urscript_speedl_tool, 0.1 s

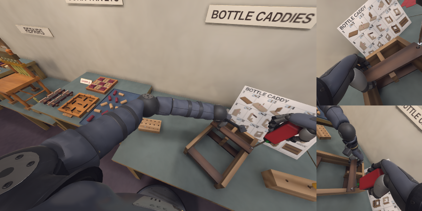R 459 369 198, 0 99 11, -22 -11 97, 32, tips -5 22 121, 23 65 124, 6 73 125, -12 74 122, -27 68 109. L 374 545 338, 11 99 -3, -79 7 -60, 40, tips 15 -18 124, 21 -72 125, 4 -73 125, -13 -74 122, -27 -69 109. Base. Head 20 47. Camera 673, 0 73 68, 100 0 0

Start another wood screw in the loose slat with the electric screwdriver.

speedl(in_tool([0.000, 0.000, 0.000, 0.00, 0.00, 0.00]), a=5) # right
rq_move(210) # right
set_thumb([0.000, 0.000, 0.000]) # right
set_index([0.000, 0.000, 0.000]) # right
set_middle([0.000, 0.000, 0.000]) # right
set_ring([0.000, 0.000, 0.000]) # right
set_little([0.000, 0.000, 0.000]) # right
speedl(in_tool([0.000, 0.000, 0.000, 0.00, 0.00, 0.00]), a=5) # left
rq_move(189) # left
set_thumb([0.000, 0.000, 0.000]) # left
set_index([0.000, 0.000, 0.000]) # left
set_middle([0.000, 0.000, 0.000]) # left
set_ring([0.000, 0.000, 0.000]) # left
set_little([0.000, 0.000, 0.000]) # left
set_base([0.000, 0.000, 0.00])
set_head([0.00, 0.00])
